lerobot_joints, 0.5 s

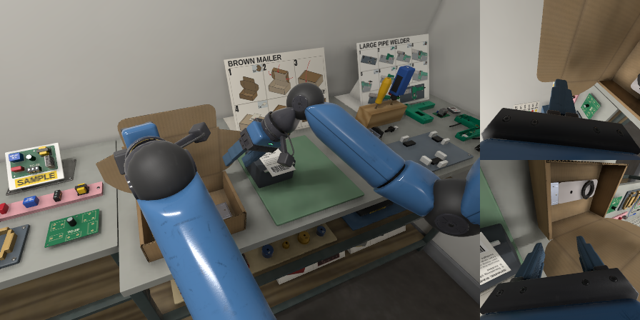R joints -9 8 105 20 -80 23, 574 -64 152, 47 41 -78, 8 86 50, 60. L joints -6 4 118 5 -57 85, 627 144 272, 89 -16 -42, -41 9 -91, 0. Torso joints 773. Base. Camera 215 248 566, 56 -50 -66, -66 -75 1
{"right_j1.pos": -8.7, "right_j2.pos": 8.2, "right_j3.pos": 105.4, "right_j4.pos": 20.1, "right_j5.pos": -80.4, "right_j6.pos": 23.2, "right_grip.pos": 64, "left_j1.pos": -5.8, "left_j2.pos": 3.9, "left_j3.pos": 118.4, "left_j4.pos": 4.9, "left_j5.pos": -57.4, "left_j6.pos": 84.5, "left_grip.pos": 0, "t1.pos": 773.1, "forward.pos": 0.0, "left.pos": 0.0, "turn_left.pos": 0.0}

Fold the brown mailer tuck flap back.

{"right_j1.pos": -3.9, "right_j2.pos": 5.9, "right_j3.pos": 110.5, "right_j4.pos": 14.3, "right_j5.pos": -78.3, "right_j6.pos": -18.5, "right_grip.pos": 63, "left_j1.pos": -10.0, "left_j2.pos": 11.1, "left_j3.pos": 116.8, "left_j4.pos": 6.7, "left_j5.pos": -59.5, "left_j6.pos": 84.9, "left_grip.pos": 0, "t1.pos": 773.1, "forward.pos": 0.0, "left.pos": -0.1, "turn_left.pos": 0.0}
